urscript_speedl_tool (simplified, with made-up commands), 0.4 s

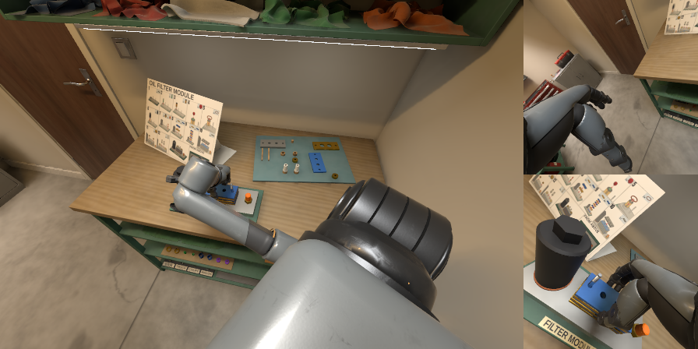R -150 542 421, -1 100 0, 16 0 99, 49, tips 17 14 124, 27 80 125, 6 79 125, -14 43 57. L -548 369 47, 0 100 0, 74 0 -67, 96, tips 17 13 122, 29 -106 123, 6 -107 125, -18 -107 121. Base. Head -48 48. Camera 624, 0 74 67, 100 0 0

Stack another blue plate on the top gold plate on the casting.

right: speedl(in_tool([0.001, 0.000, -0.002, 0.00, 0.00, 0.00]), a=5)
right: rq_move(111)
right: set_thumb([-0.002, -0.040, 0.004])
right: set_index([0.000, 0.023, 0.002])
right: set_middle([0.000, 0.024, 0.003])
right: set_ring([0.000, 0.000, 0.000])
left: speedl(in_tool([0.000, 0.000, 0.000, 0.00, 0.00, 0.00]), a=5)
left: rq_move(0)
left: set_thumb([0.000, 0.000, 0.000])
left: set_index([0.000, 0.000, 0.000])
left: set_middle([0.000, 0.000, 0.000])
left: set_ring([0.000, 0.000, 0.000])
set_base([0.000, 0.000, 0.000])
set_head([0.00, 0.00])
